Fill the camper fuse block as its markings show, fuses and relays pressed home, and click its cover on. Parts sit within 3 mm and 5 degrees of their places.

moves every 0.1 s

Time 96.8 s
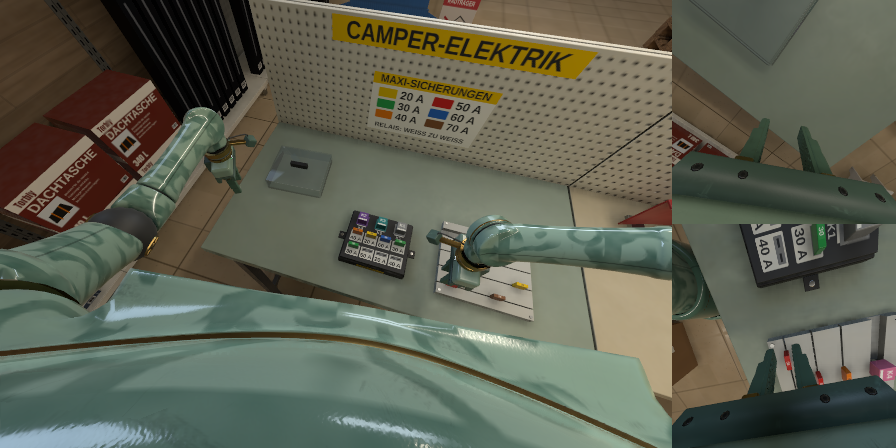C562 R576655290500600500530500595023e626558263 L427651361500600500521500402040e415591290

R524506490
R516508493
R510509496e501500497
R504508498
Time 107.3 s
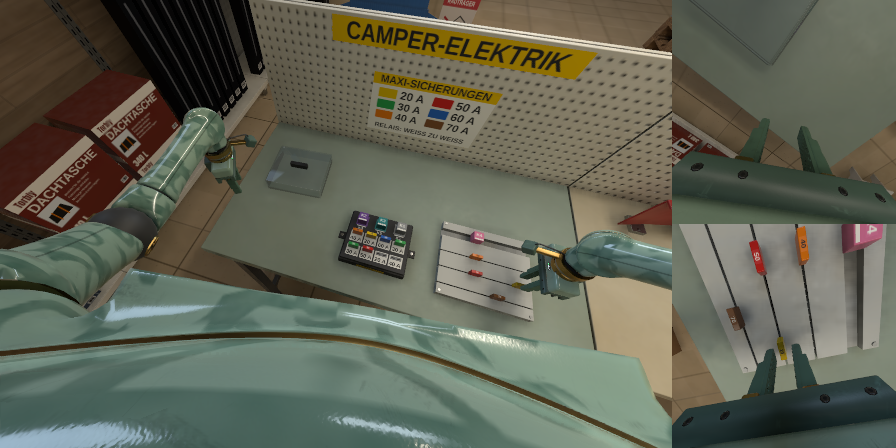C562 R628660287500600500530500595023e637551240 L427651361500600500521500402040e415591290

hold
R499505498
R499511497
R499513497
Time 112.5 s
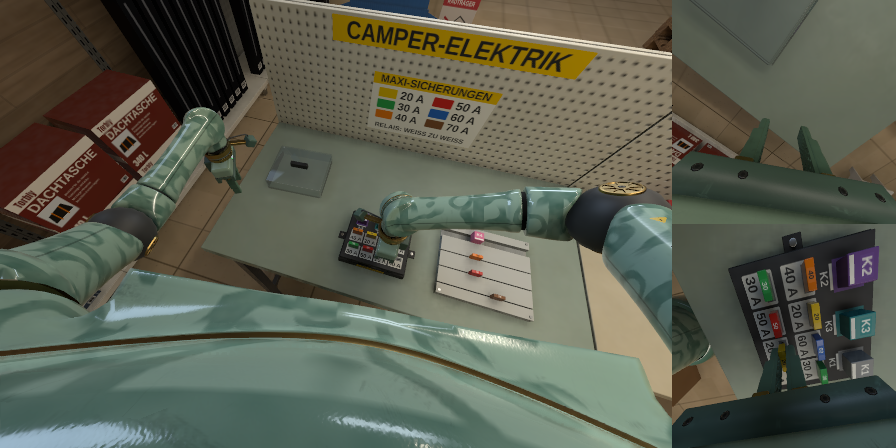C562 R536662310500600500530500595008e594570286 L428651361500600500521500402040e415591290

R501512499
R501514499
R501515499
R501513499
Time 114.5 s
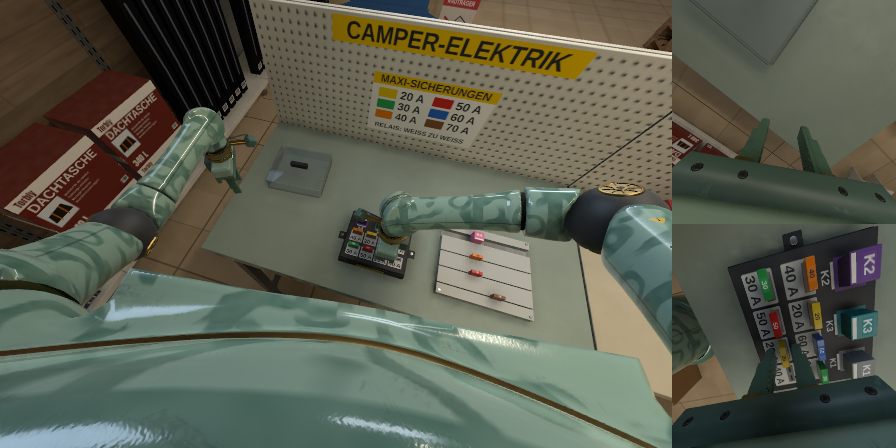C562 R536661309500600499530500595023e594570285 L427651361500600500521500402040e415591290

R507484500e510486502
R516483500
R530487500
R541494499
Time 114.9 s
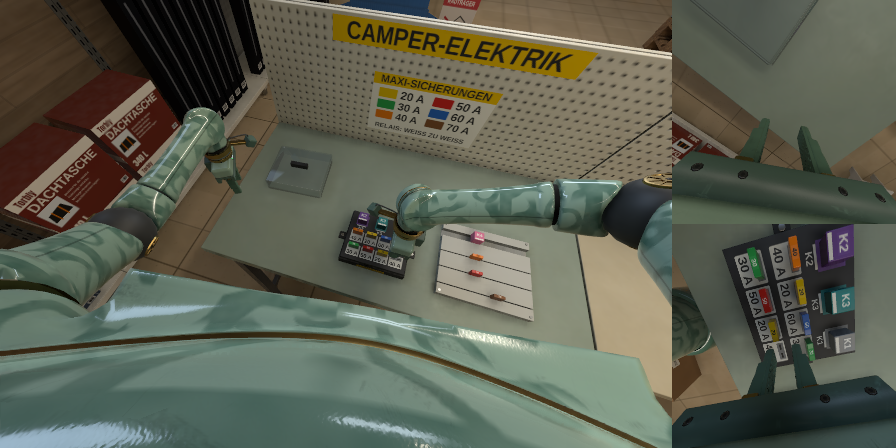C562 R546655309500600500530500595023e601564284 L428651361500600500521500402040e415591290

R549498498
R553500498
R554500498
R554500498501500500500
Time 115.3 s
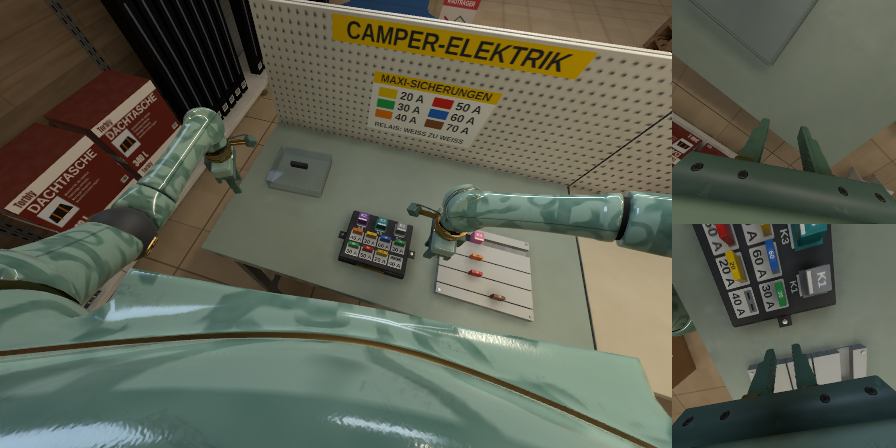C562 R569655308500600499530501595023e616560274 L427651361500600500521500402040e415591290

R555500498
R554500498
R550501499e517490481
R545502499
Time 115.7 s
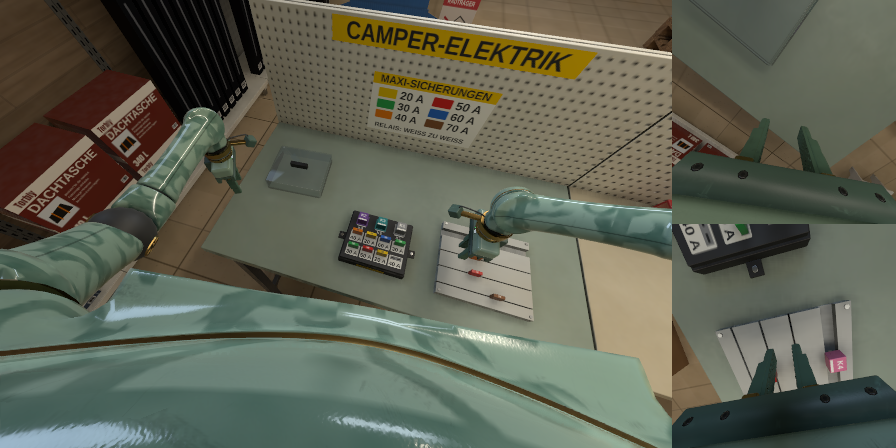C562 R592655308500600500530500595023e626556263 L427651361500600500521500402040e415591290

R536502499
R528504499
R519507499
R512509499
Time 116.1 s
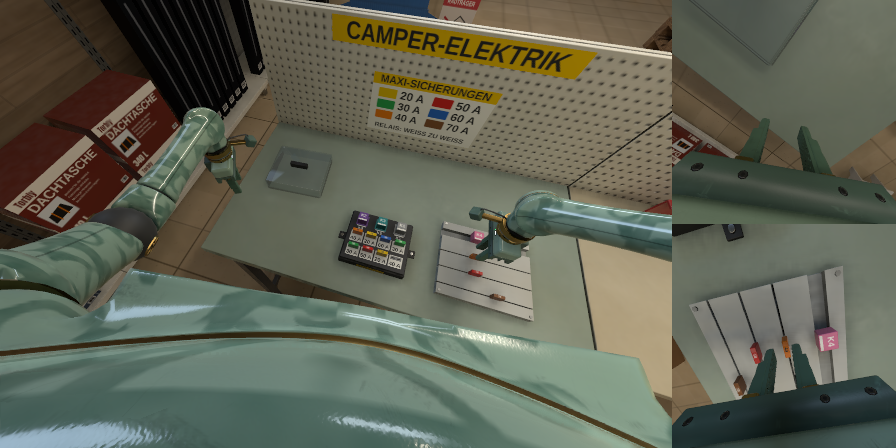C562 R603658307500600500530500595023e629556259 L427651361500600500521500402040e415591290

R505508500
R501505500
R499503500
hold
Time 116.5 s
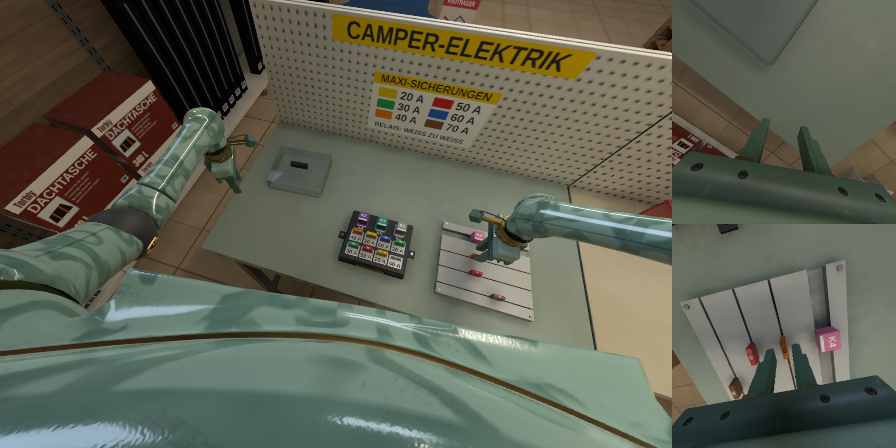C562 R603660307500600500530500595023e629557259 L427651361500600500521500402040e415591290

hold
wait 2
R500505499500501500500
R500512500
R500514500
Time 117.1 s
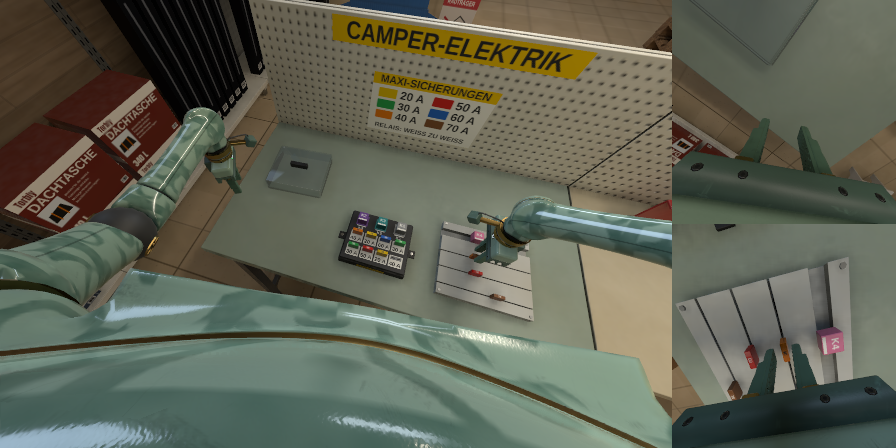C562 R604663307500600500531500595023e628559260 L427651361500600500521500402040e415591290

R500512500
R500508499
R500505500
hold
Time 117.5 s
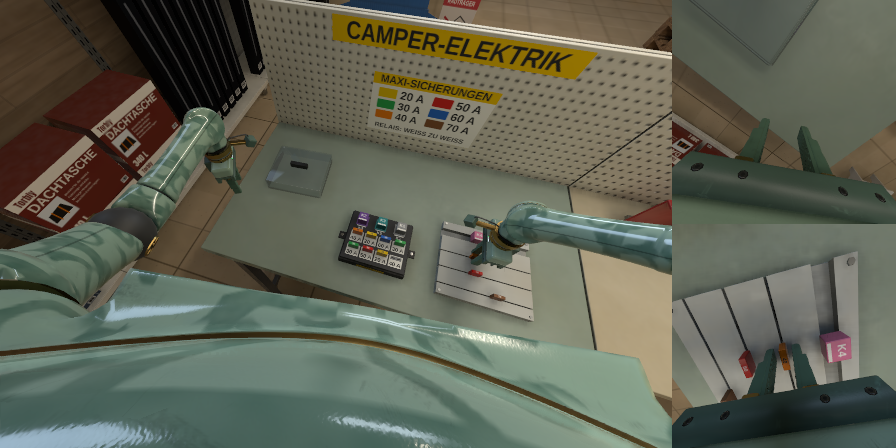C562 R604667307500600500531500595023e626561260 L427651361500600500521500402040e415591290

hold
R500500499500500500477
hold
hold
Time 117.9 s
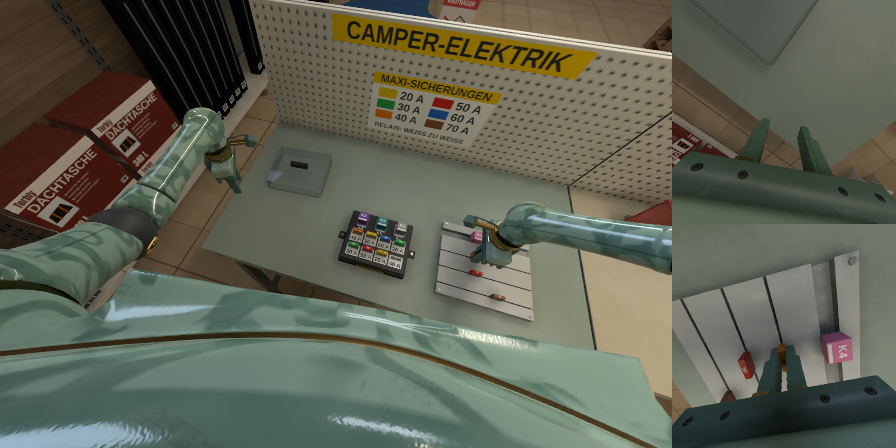C562 R604667307500600500531500595008e626562260 L427651361500600500521500402040e415591290

R500499500
R500498500
R500494500
R500488500
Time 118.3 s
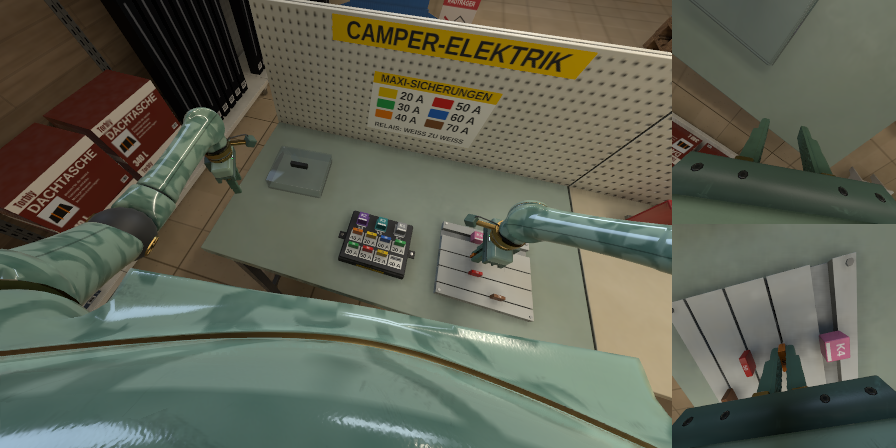C562 R604665307500600500531500595008e626561260 L427651361500600500521500402040e415591290

R499480500
R495473500
R484471499
R472473499
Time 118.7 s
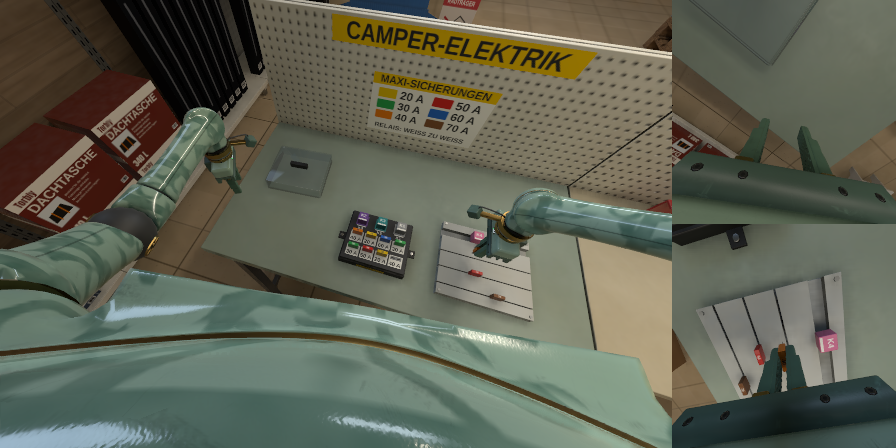C562 R599654307500600500531500595008e629555258 L427651361500600500521500402040e415591290

R459482499
R450492499e487500522
R447498498e482504526
R447499499e478508526
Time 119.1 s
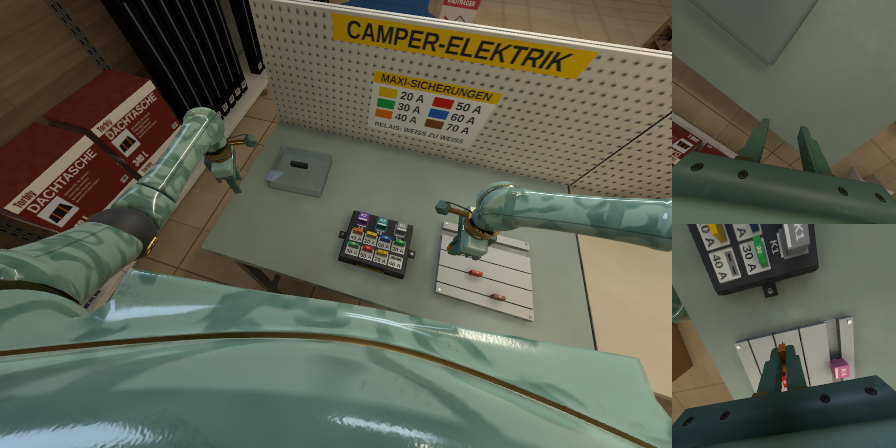C562 R578650307500600500531500595008e625555266 L428651361500600500521500402040e415591290

R447500498e475508527
R447500498
R451501498
R457503498
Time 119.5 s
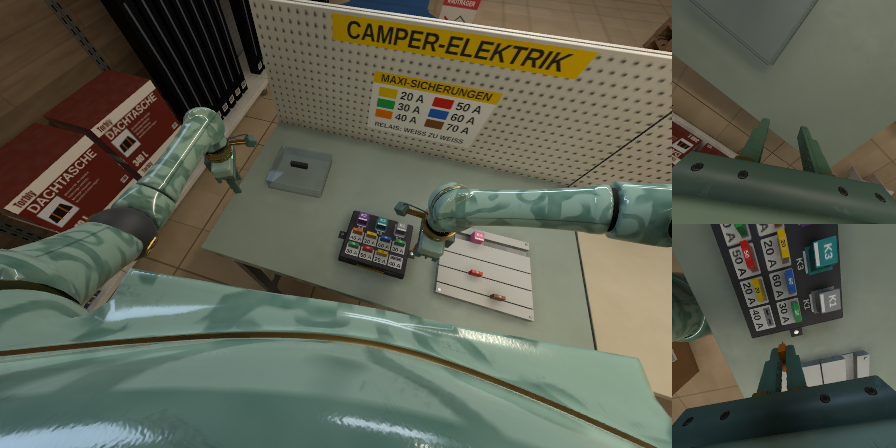C562 R556651307500600500531500595008e613559278 L428651361500600500521500402040e415591290

R466507499
R476511499
R486513499
R495513500
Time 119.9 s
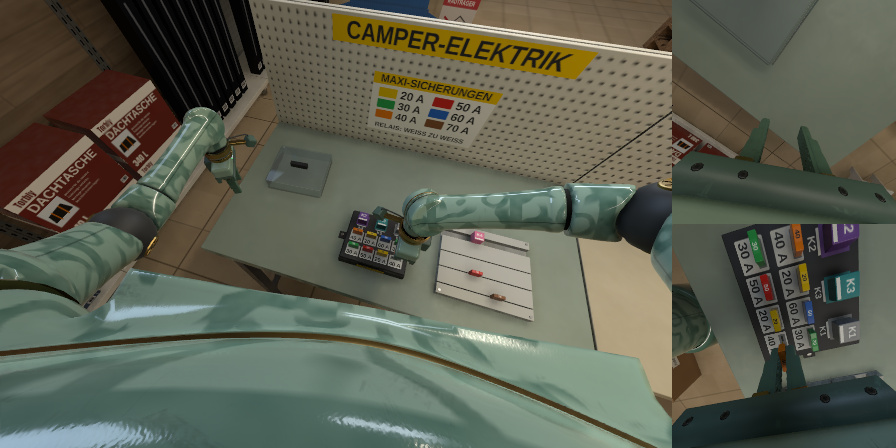C562 R546656306500600500531500595008e604564282 L428651361500600500521500402040e415591290

R499510500
R500506499
R500503499
hold
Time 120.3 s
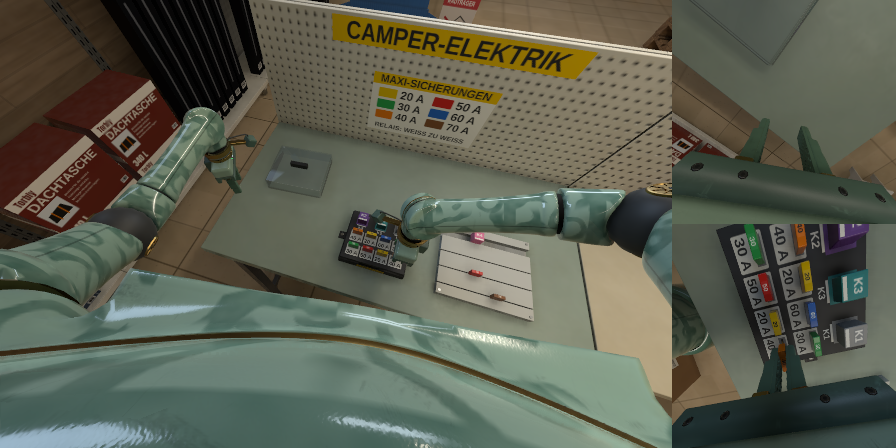C562 R546659306500600500531500595008e603566282 L428651361500600500521500402040e415591290

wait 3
R500500499499499500500
R500502499
R500504500
R500506500
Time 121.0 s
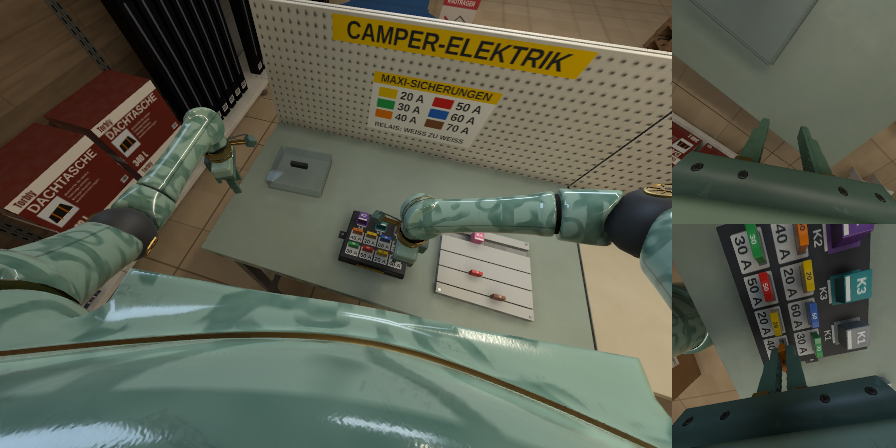C562 R546660306500600499530501595008e603566282 L428651361500600500521500402040e415591290

R500508499
R500509499
R501511500
R501512500
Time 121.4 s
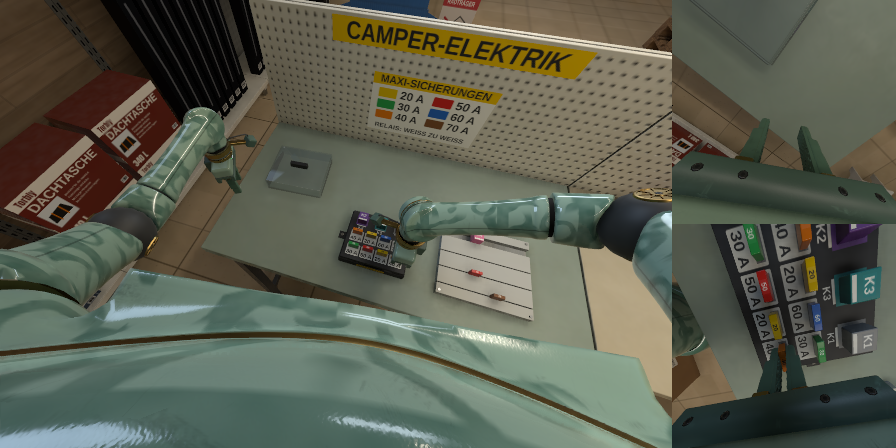C562 R546662307500600499530501595008e602568282 L428651361500600500521500402040e415591291

R501514500
R501513500
R501513500
R501512500
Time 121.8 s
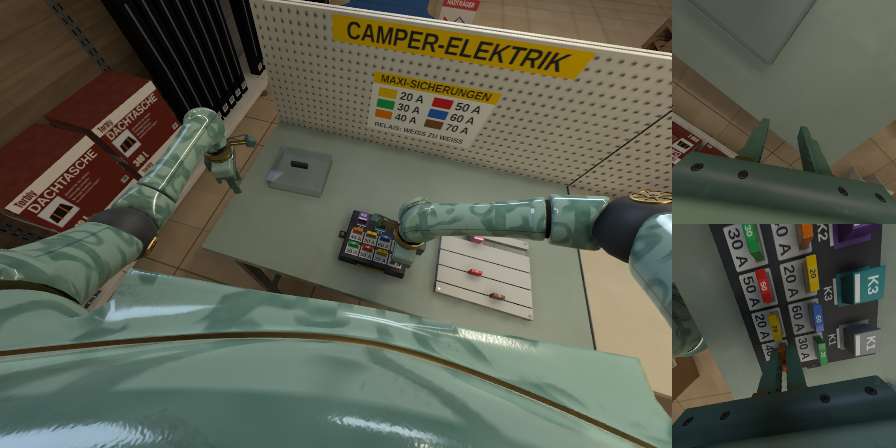C562 R546664307500600500530500595008e601569283 L428651362500600500521500402040e415591291

R501507500
R501501500
R501500500
hold
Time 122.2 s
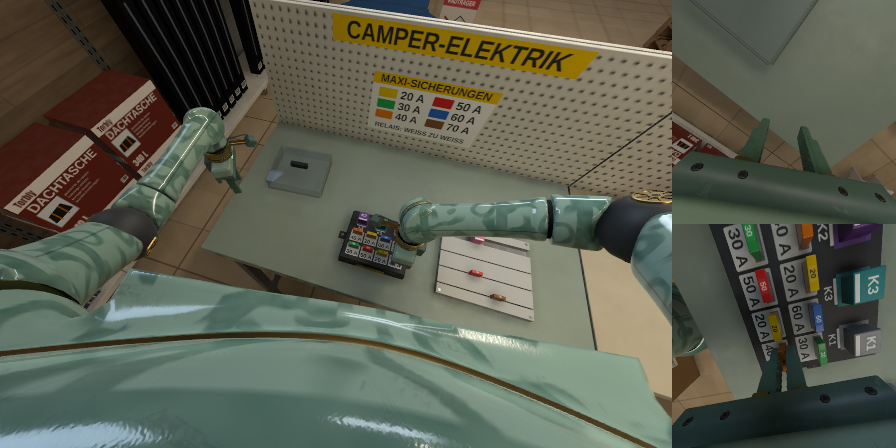C562 R546663306500600499530501595008e602569281 L428651361500600500521500402040e415591290

hold
hold
R501499500500500500515
hold
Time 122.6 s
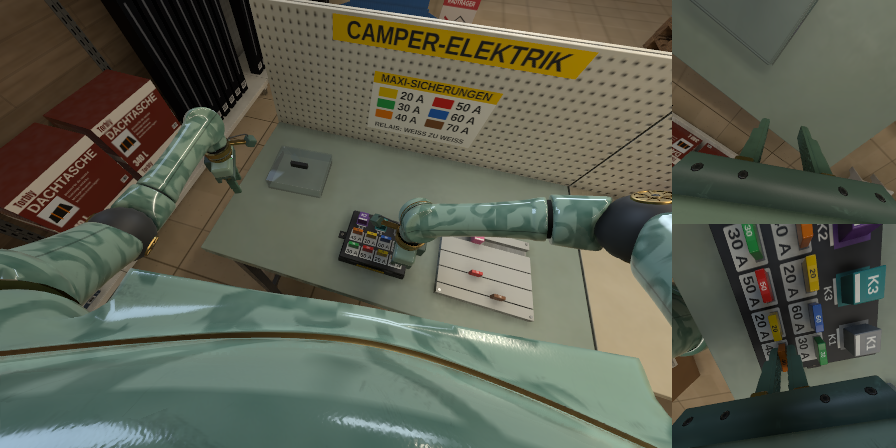C562 R546663306500600499530501595023e602569281 L428651361500600500521500402040e415591290

hold
hold
hold
R499499500
R500497500
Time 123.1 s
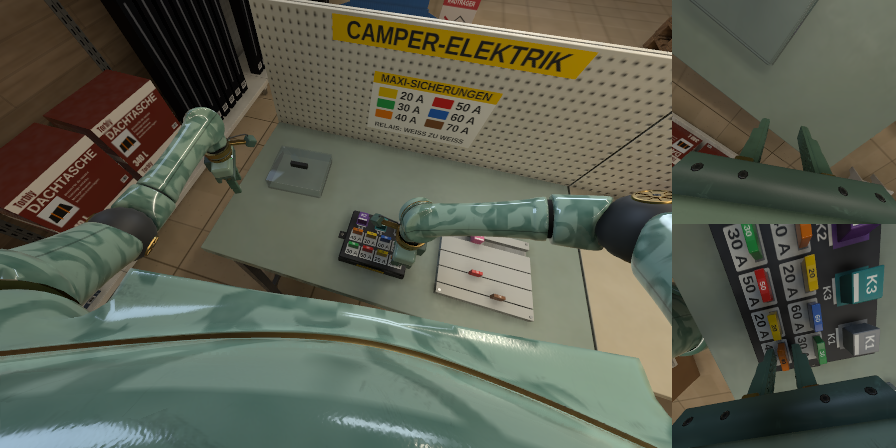C562 R546663306500600499530501595023e602569282 L427651361500600500521500402040e415591290

R500493499
R500489499
R500482499
R501476499
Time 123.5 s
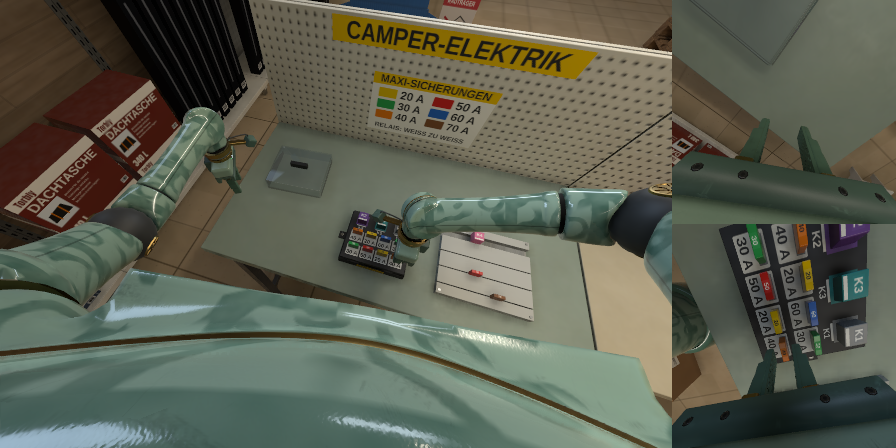C562 R546657306500600500530500595023e603566282 L427651361500600500521500402040e415591290

R503468499
R506463499500500500540
R514461497500499500540
R523462495500500500540
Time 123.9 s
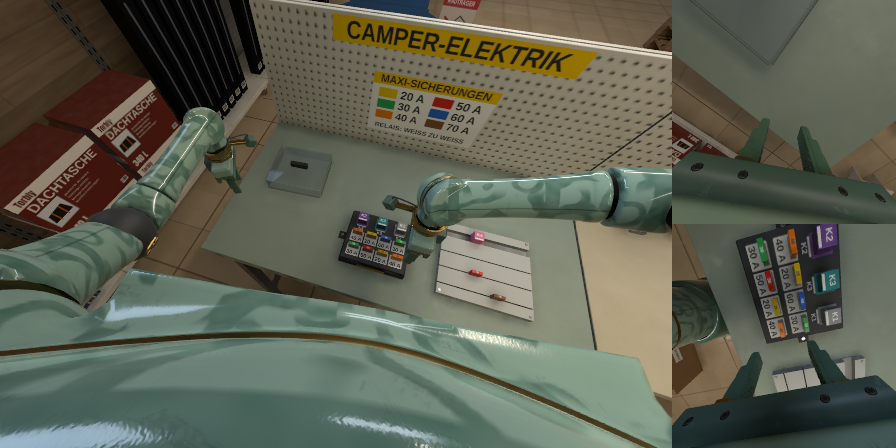C562 R551641305500600500529500596076e610556281 L428651361500600500521500402040e415591290

R532469494500500500540
R540478493500500500533
R545489492
R546496492
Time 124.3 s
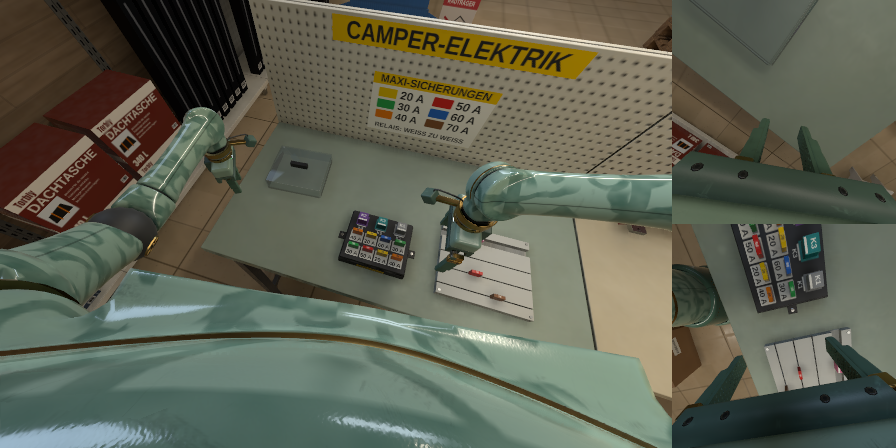C562 R568633302499600500530500595110e624548270 L427651361500600500521500402040e415591290

R543499492e522491470
R538500493
R531500494500501499500
R526500495
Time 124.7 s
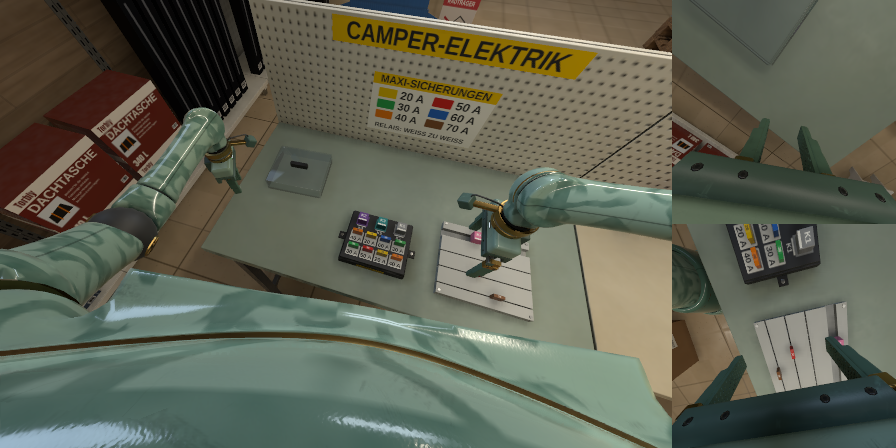C562 R584633299499600500530500595110e632545257 L427651361500600500521500402040e415591290

R519499497
R514499498
R509500498
R505500499
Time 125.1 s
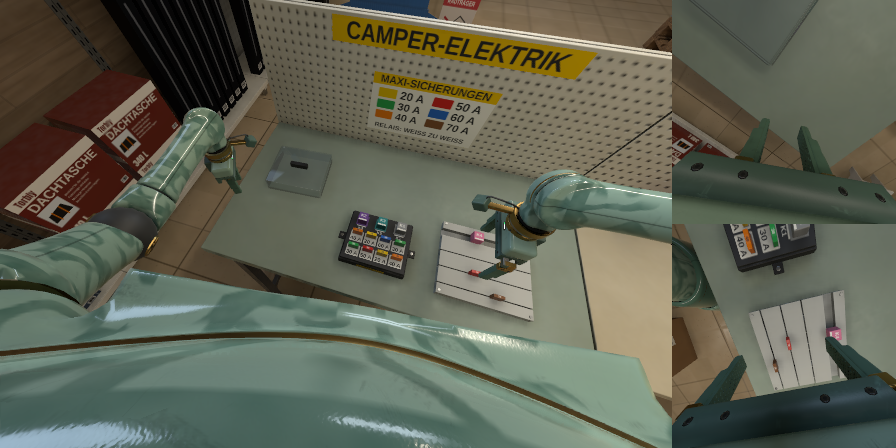C562 R590633298500600500530500595110e634544252 L427651361500600500521500402040e415591290

R503500499
hold
hold
hold
B500501497
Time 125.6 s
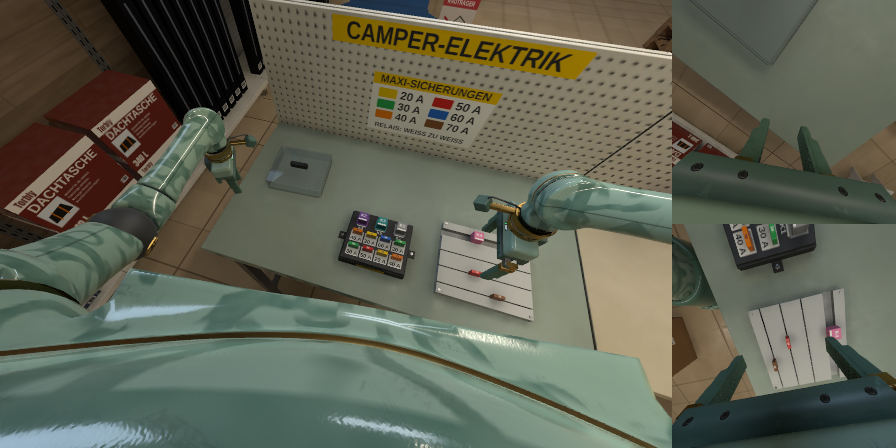C562 R590633298500600500531500595110e635544252 L427651361500600500521500402040e415591290

B500505486
B501511470
B502517455
B503521444
